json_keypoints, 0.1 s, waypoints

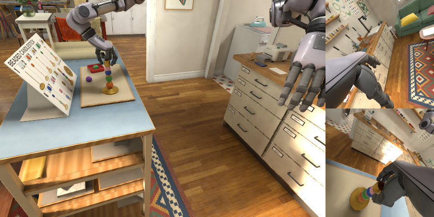R 457 -334 176, 1 0 -100, -54 84 0, 37, tips 15 21 124, 23 73 125, 5 73 125, -11 40 66, -27 38 60. L 593 424 332, 0 0 -100, -100 0 0, 96, tips 15 12 123, 26 -105 124, 5 -106 125, -16 -106 122, -40 -102 103. Base. Camera 1092 346 542, -72 -38 -58, -51 86 6
{"right": {"points": [455.0, -334.3, 296.4, 471.9, -357.8, 176.6, 441.3, -310.0, 176.3], "thumb": [15.1, 21.1, 124.2], "index": [22.8, 72.8, 125.4], "middle": [5.0, 72.9, 125.0], "ring": [-11.3, 40.4, 66.1], "little": [-27.1, 37.8, 59.6]}, "left": {"points": [592.6, 423.9, 452.5, 534.7, 424.1, 332.5, 650.7, 424.1, 332.5], "thumb": [15.0, 12.0, 123.1], "index": [25.9, -105.4, 124.4], "middle": [5.0, -106.2, 125.3], "ring": [-16.1, -106.3, 121.7], "little": [-39.7, -102.0, 103.2]}, "base": [0.0, 0.0, 0.000]}

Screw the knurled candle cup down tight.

{"right": {"points": [457.1, -332.8, 299.0, 482.2, -346.6, 179.0, 432.3, -318.5, 179.0], "thumb": [15.0, 21.2, 124.2], "index": [23.3, 73.7, 125.4], "middle": [5.0, 73.2, 124.9], "ring": [-11.5, 40.6, 65.3], "little": [-27.3, 37.7, 59.7]}, "left": {"points": [592.7, 424.7, 452.2, 534.7, 424.7, 332.2, 650.7, 424.7, 332.2]}, "base": [0.3, 0.4, 0.000]}
